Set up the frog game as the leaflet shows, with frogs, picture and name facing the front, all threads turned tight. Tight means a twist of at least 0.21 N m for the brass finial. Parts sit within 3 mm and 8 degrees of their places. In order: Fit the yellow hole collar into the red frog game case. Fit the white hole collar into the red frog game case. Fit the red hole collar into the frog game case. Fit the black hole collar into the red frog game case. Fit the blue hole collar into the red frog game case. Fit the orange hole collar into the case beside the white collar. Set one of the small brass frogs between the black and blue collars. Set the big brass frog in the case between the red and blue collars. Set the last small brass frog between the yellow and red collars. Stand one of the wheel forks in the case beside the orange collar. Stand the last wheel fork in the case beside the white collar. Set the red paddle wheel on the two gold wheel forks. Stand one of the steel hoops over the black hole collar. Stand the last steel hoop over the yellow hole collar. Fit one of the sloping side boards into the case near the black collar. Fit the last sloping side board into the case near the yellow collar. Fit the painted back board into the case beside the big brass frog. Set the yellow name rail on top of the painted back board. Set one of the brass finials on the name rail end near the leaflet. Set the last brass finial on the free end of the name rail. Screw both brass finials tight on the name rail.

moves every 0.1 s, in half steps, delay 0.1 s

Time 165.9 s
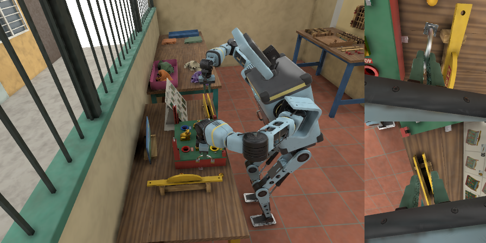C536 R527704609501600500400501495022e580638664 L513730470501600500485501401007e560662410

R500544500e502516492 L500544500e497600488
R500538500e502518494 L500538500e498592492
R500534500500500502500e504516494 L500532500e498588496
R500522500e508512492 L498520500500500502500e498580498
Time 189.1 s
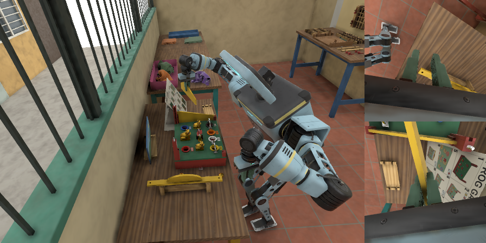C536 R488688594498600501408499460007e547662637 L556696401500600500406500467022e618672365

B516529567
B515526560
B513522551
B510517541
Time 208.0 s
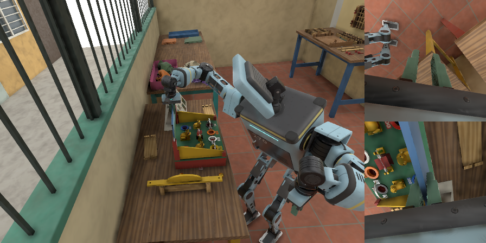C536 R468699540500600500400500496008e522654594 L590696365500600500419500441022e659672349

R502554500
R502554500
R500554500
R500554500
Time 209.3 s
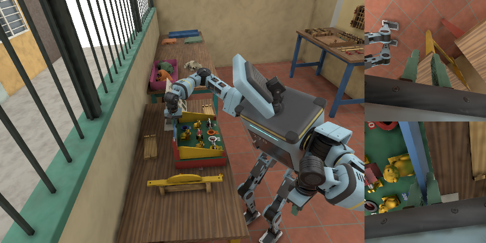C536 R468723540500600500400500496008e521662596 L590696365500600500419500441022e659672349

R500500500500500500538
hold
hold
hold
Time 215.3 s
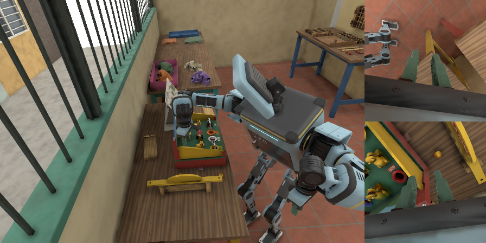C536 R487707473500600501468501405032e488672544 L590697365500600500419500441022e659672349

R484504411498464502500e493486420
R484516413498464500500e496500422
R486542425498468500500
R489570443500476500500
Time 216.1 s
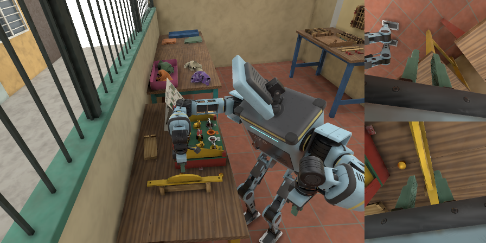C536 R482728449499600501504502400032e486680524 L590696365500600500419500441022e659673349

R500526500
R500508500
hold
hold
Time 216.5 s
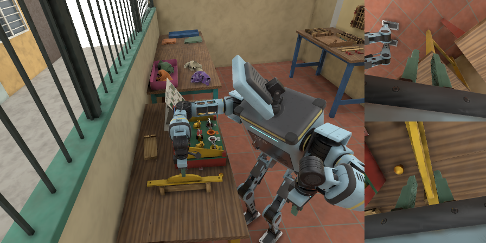C536 R482733449499600501503501400032e486682525 L590696365500600500419500441022e659673349

R500524502
R503546504
R501554504
R500546500498502500500
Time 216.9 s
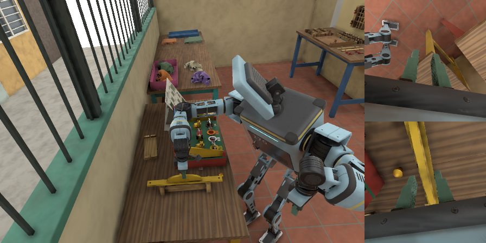C536 R483739449499600501504501400032e486684525 L590696365500600500419500441022e659673349

R500538500
R500528500
R500516500
hold
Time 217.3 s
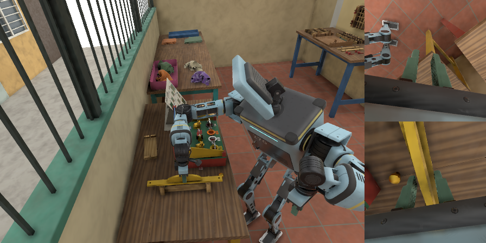C536 R483747449499600500503500400032e486688526 L590696365500600500419500441022e659673349

hold
R500500500500500500468
hold
hold
hold
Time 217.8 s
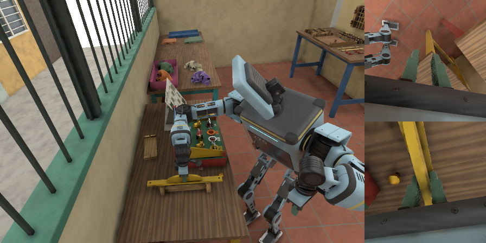C536 R483747449499600500503500400012e486689526 L590696365500600500419500441022e659673349

R500496500
R500478500
R500458500
R500444500
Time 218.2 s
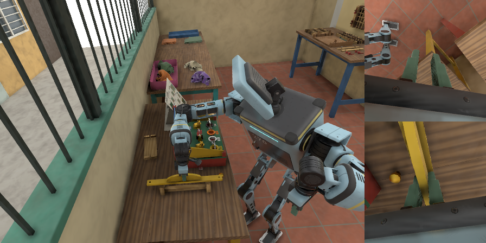C536 R482742449499600500503500400012e486687526 L590696365500600500419500441022e659673349

R500440500e500466498
R500450500
R502466500
R500482500
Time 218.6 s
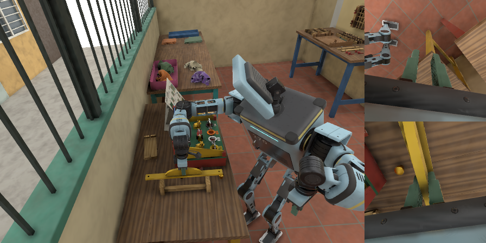C536 R483732449499600500503500400012e486681526 L590696365500600500419500441022e659672349

hold
hold
hold
R502474500
R502446500
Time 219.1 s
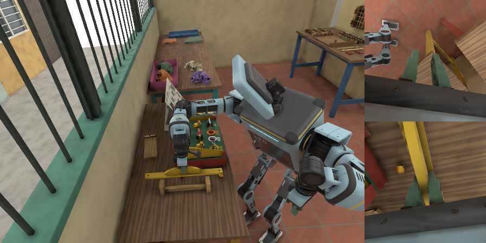C536 R482731449499600500503500400012e486681526 L590696365500600500419500441022e659672349

R500422500
R500410500
R500402500
R500402500e509440491 Le500502500
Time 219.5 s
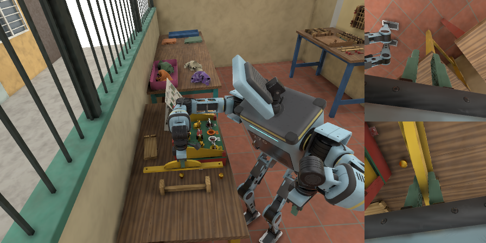C536 R483716449499600500503500400012e487674525 L590696365500600500419500441022e659672349

R502408500e514428498
R502418500e518424497
R500438500e515444496
R498454500e512464496
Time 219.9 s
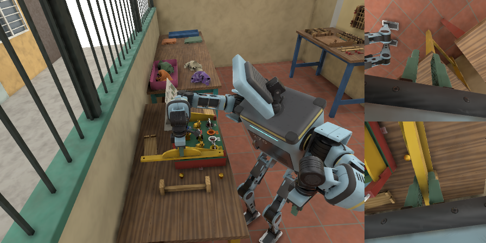C536 R483694449499600500503500400012e490657523 L590696365500600500419500441022e659673349

R500478500e506482499
R500492500
hold
hold
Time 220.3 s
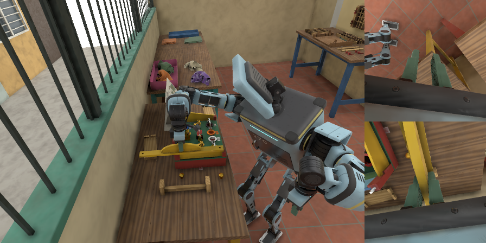C536 R483690449499600500503500400012e491655523 L590696365500600500419500441022e659673349

hold
hold
B501500497
B503500487
B506500474
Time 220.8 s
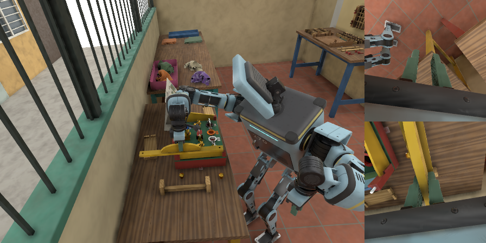C536 R482690451499600500501500400012e491655524 L588696366500600500419500442022e656673348

B509500461
B512499450
B514499440
B516499433
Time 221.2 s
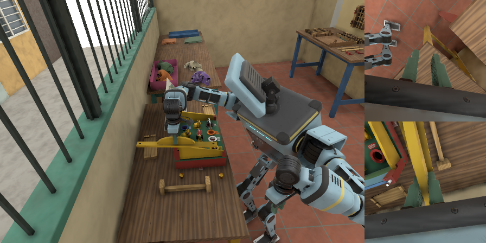C536 R473690469499600500487500401012e493655541 L566696369500600500411500454022e631673342

B517499428
B518499426
B517500426
B516500430
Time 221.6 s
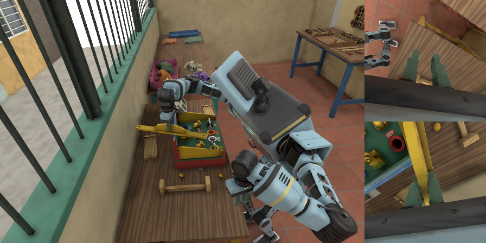C536 R465690498499600500465500406012e501655564 L533696380500600500403500475022e591673339

B515499436
B514499444
B511499454
B508500466
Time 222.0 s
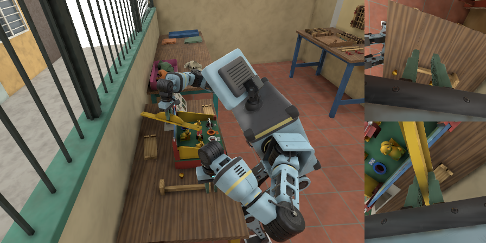C536 R464690520499600500451500413012e508655577 L512696393500600500400500491022e566673342

B505500479
hold
hold
R501498501500502500500 B500500500
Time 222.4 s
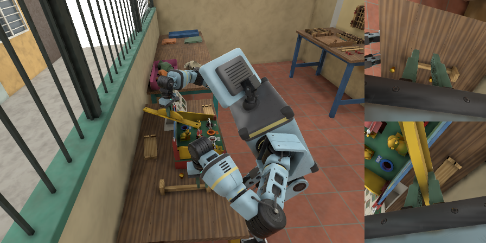C536 R464690527500600500446500416012e512655584 L506696398500600500400500496022e554673345

R501502504500510500500
R503506509500520500500
R504508513500528500500
R507508516500532500500
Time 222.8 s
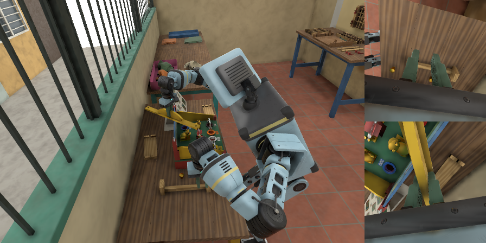C536 R465691529500600500435500424012e513655585 L506696398500600500400500496022e553673345

R505510517500536500500
R505510517500536500500
R505510517500536500500
R505508517500536500500
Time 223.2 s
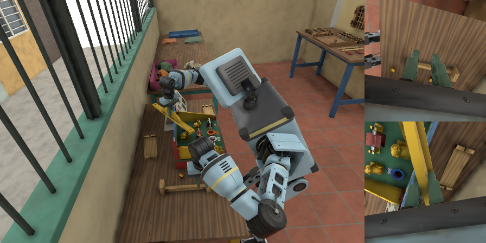C536 R466694533500600501417500444012e515656589 L506696398500600500400500496022e553673345

R507510516500536500500
R507510516499536501500
R504510516499536501500e512496516
R504508516500536500500
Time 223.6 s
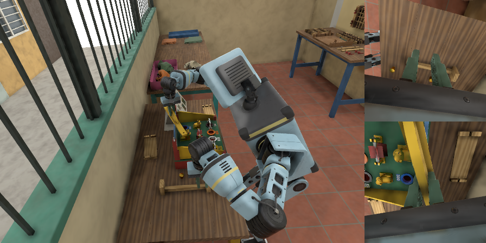C536 R467696536499600500405499469012e517657593 L506696398500600500400500496022e553673345

R507508516500534500500
R505508514500530500500
R502506511500524500500
R501504507500518500500
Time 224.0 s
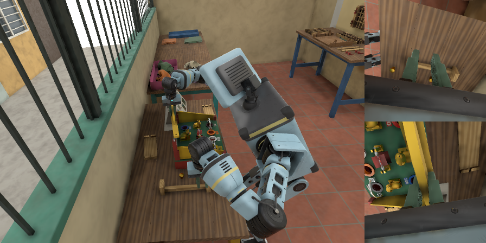C536 R468698539500600500400500492012e519657595 L506696398500600500400500496022e553673345

hold
R501500501500502500500
hold
R501498499
R501500499
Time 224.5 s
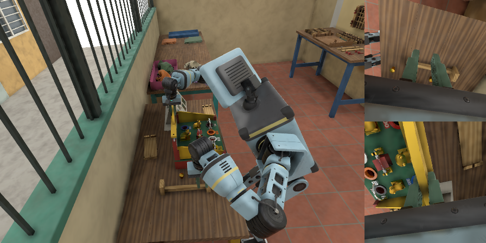C536 R468698540500600500400500496012e519657596 L506696398500600500400500496022e553673345

R501506499
R501514499500502500500
R500516500
R500514500
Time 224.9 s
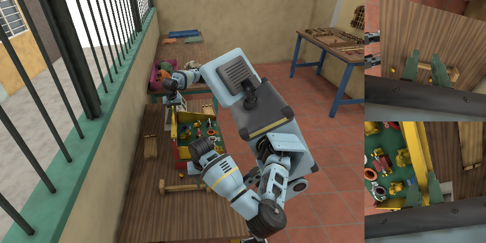C536 R469700540500600500400500497012e519658596 L506696398500600500400500496022e553673345

R500514500
R500514500
R500508500
hold
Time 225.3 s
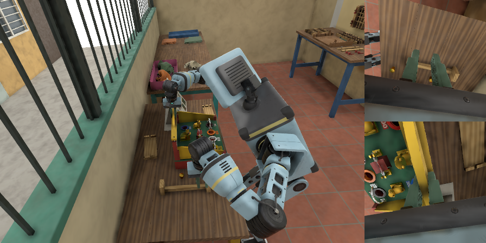C536 R468703540500600500400500497012e519660596 L506696398500600500400500496022e553673345

hold
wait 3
R500498497
hold
hold
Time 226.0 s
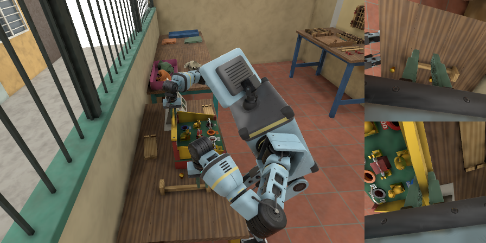C536 R468703539500600500400500497012e519660596 L506696398500600500400500496022e553673345

hold
R500506500
R500514500
R500520500
R500518500
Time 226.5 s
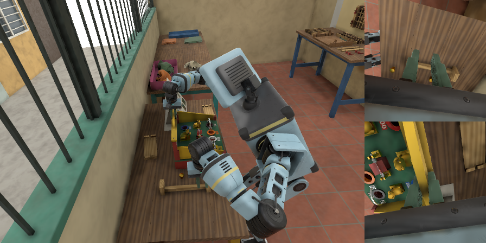C536 R468706539500600500400500497012e519661596 L506696398500600500400500496022e553673345

R500510500
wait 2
R500500500
R500500500500500500515
hold
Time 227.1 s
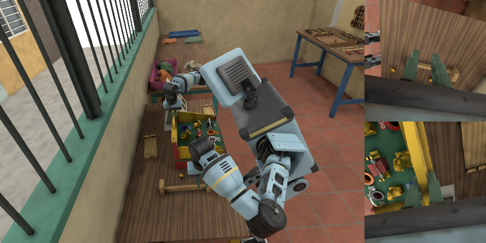C536 R468707539500600501400500497012e519661597 L506696398500600500400500496022e553673345

hold
hold
R499494501
R499470501
